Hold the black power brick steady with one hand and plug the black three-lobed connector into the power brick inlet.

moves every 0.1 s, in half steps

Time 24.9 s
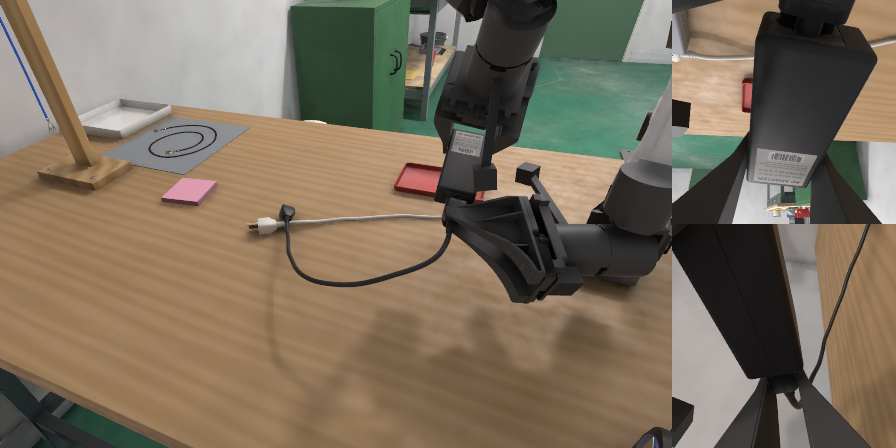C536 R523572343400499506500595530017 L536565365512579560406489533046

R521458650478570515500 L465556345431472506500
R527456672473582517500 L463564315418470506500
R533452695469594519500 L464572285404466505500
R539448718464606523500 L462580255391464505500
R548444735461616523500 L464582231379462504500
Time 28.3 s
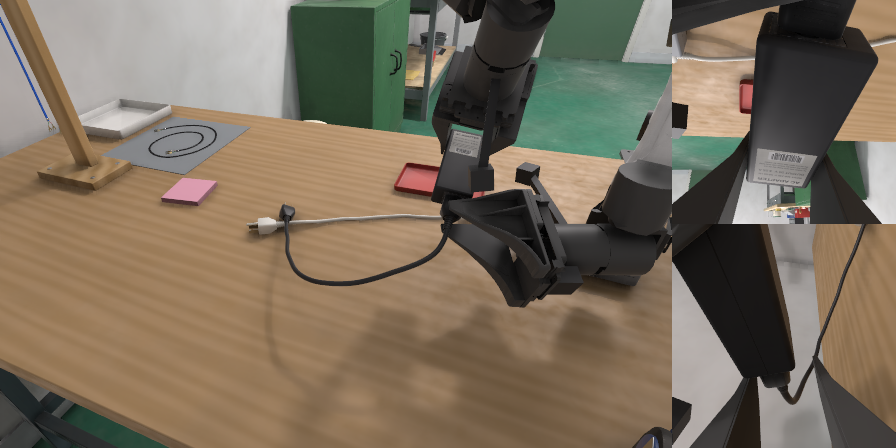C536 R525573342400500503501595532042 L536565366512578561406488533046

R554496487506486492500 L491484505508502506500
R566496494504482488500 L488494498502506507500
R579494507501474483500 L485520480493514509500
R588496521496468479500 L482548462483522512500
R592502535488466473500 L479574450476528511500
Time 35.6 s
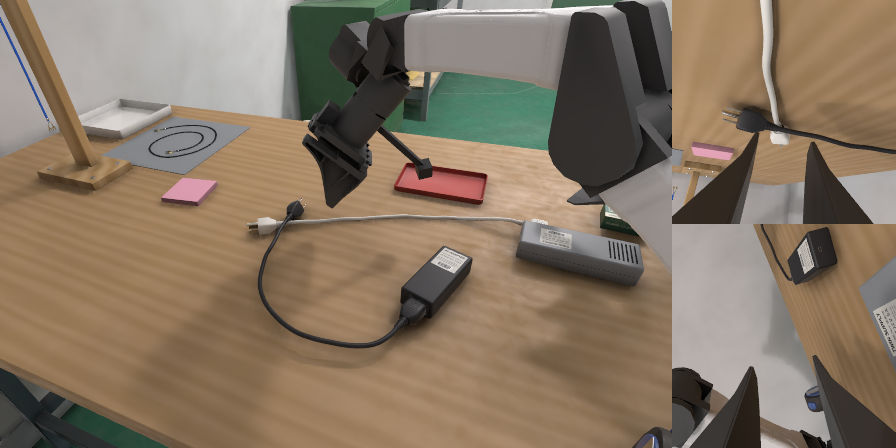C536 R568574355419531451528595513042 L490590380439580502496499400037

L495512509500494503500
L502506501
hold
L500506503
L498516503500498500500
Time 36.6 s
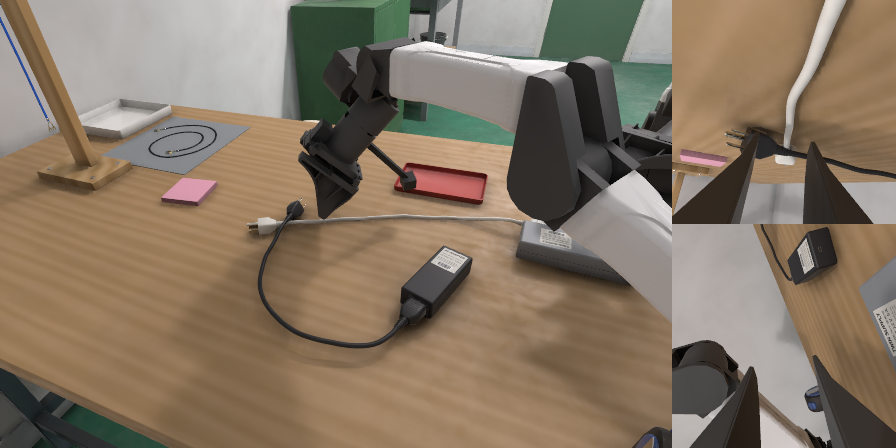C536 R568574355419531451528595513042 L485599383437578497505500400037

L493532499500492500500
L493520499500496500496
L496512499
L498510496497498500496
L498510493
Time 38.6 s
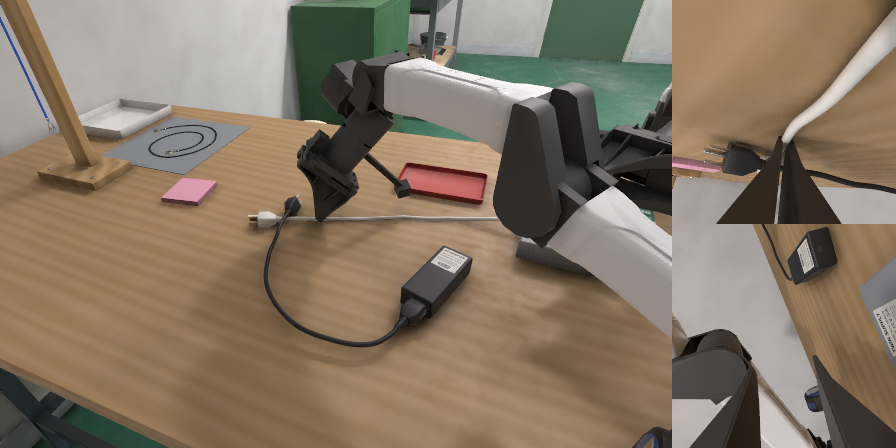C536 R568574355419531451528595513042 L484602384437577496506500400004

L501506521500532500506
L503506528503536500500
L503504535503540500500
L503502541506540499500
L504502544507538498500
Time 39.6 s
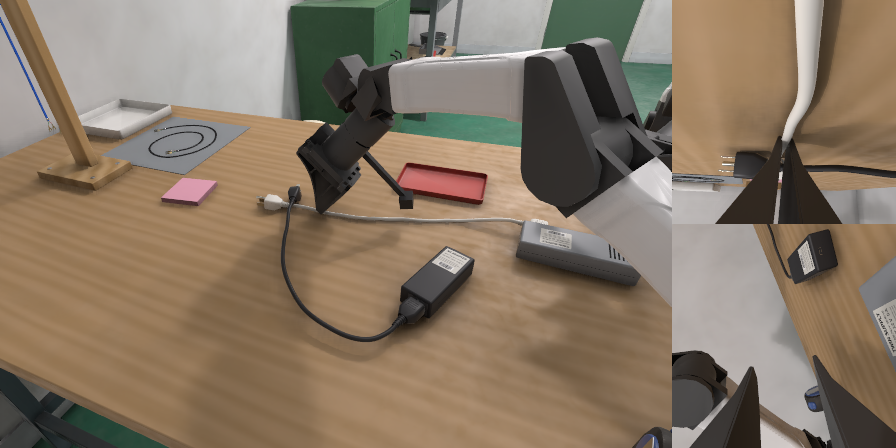C536 R568574355419531451528595513042 L485602390439577519464495407005

hold
hold
L501500518511504499531
L502500514
L507500513
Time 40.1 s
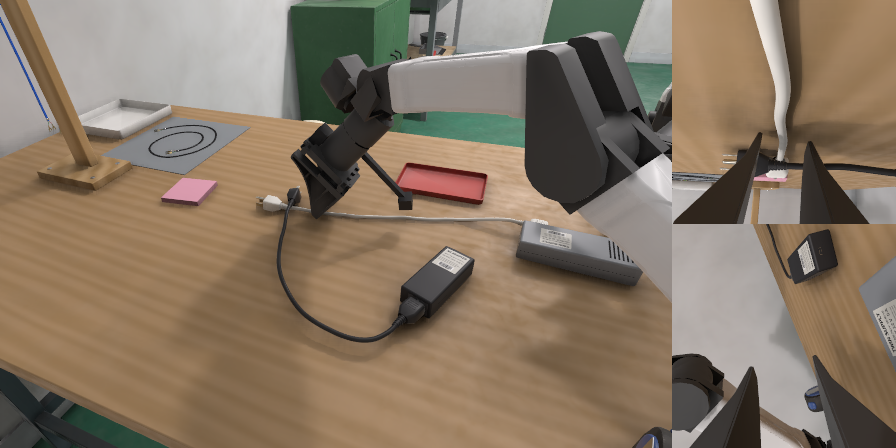C536 R568574355419531451528595513042 L484601389439577520464496407036

L509500515510504500509
L514490514
L520476511505502497508
L526456500504504495500
L532440489504506495510
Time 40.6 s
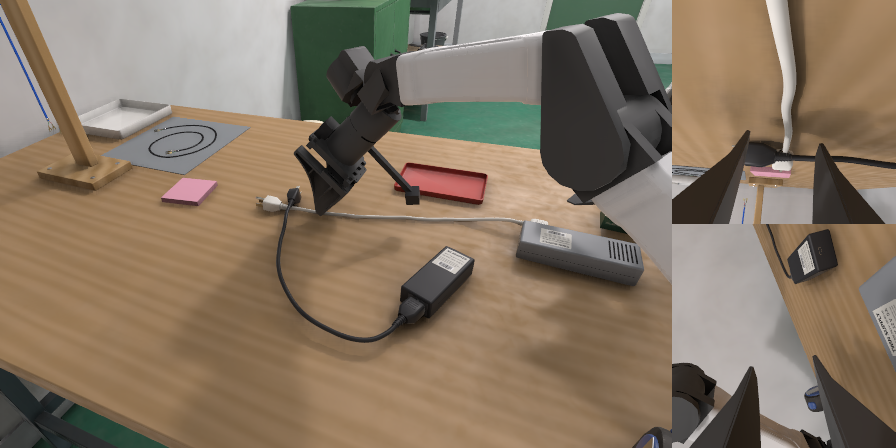C536 R568574355419531451528595513042 L488597389441577522463498407059

L538428474502508497500
L548428462501512496511
L558432449498516493500
L563440443496518492500
L561450449496516492500
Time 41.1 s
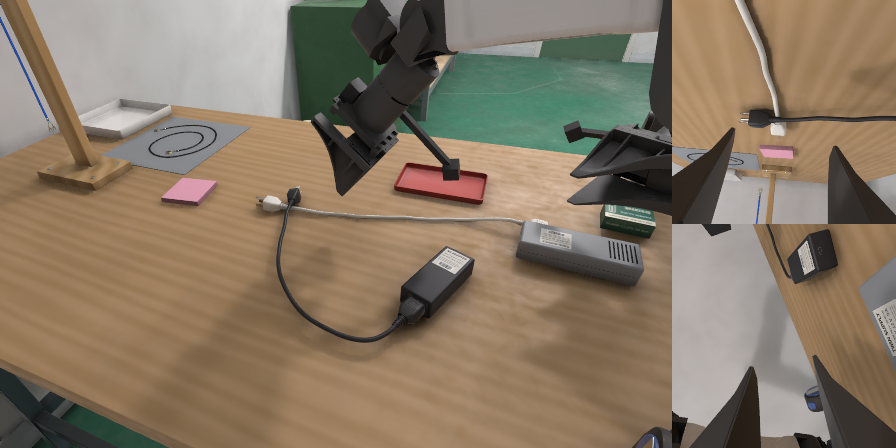C536 R568574355419531451528595513042 L498582379446579528454500411071

L552462460496514492500
L530476475
L517490491
hold
hold
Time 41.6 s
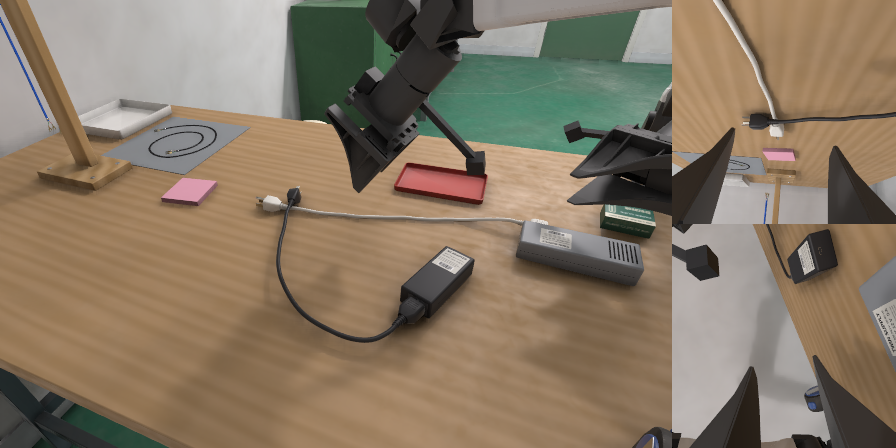C536 R568574355419531451528595513042 L505577374450582529449500414071

L512490482498504499500
L524486463497508498500
L539482444497512498500
L545480431497514498500
L550480422498516499500
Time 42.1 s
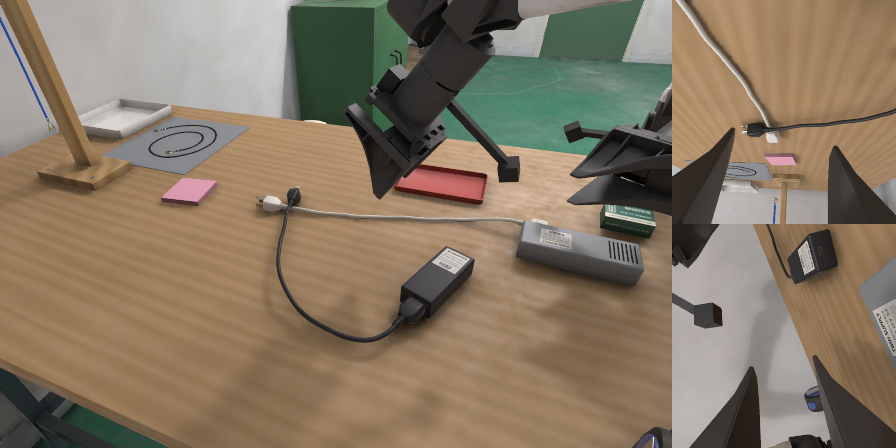C536 R568574355419531451528595513042 L513574362455583531442499419071

L552480422500516500500
L554484420501514498500
L548486423503514500500
L540488430503512502500
L531490445505508504500
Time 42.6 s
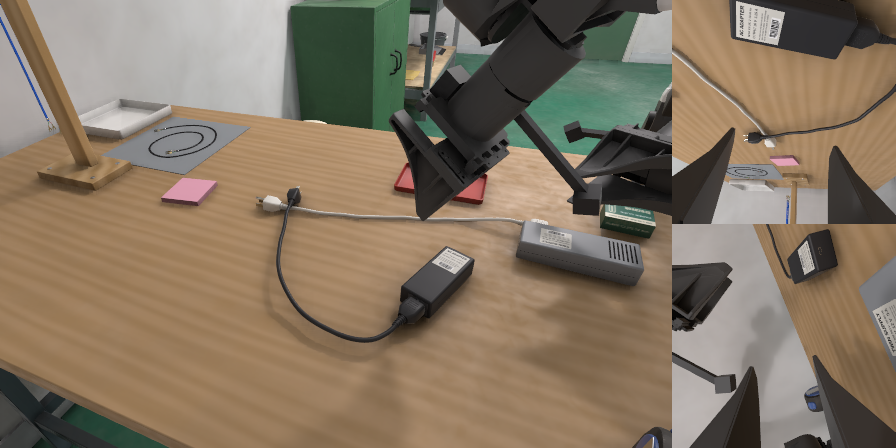C536 R568574355419531451528595513042 L524570344458582538433500426071

L518496468503504502500
hold
L500500497
hold
hold
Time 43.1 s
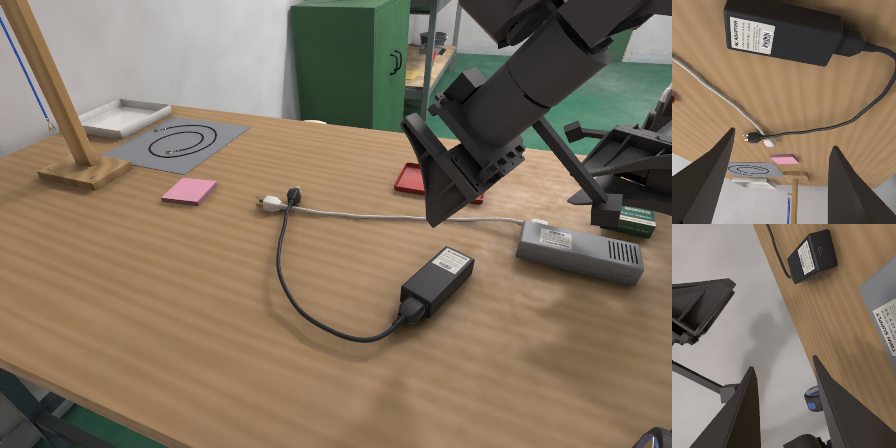C536 R568574355419531451528595513042 L525570341458582539432500426071

hold
hold
hold
hold
hold
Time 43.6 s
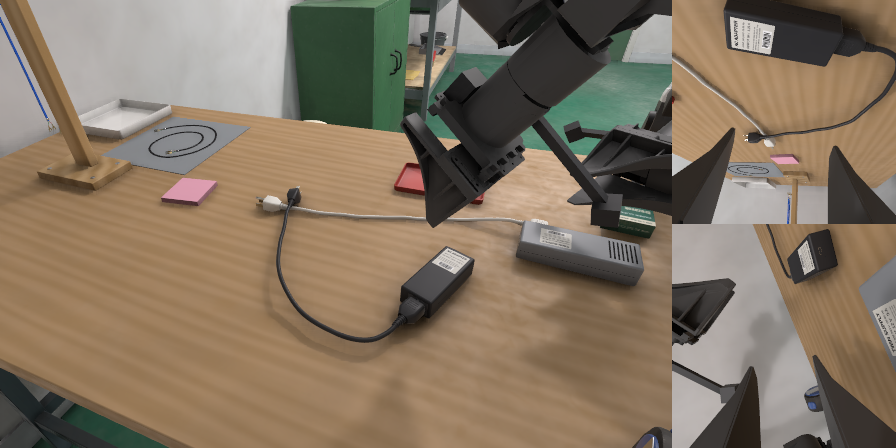C536 R568574355419531451528595513042 L525570341458582539432500426071

done
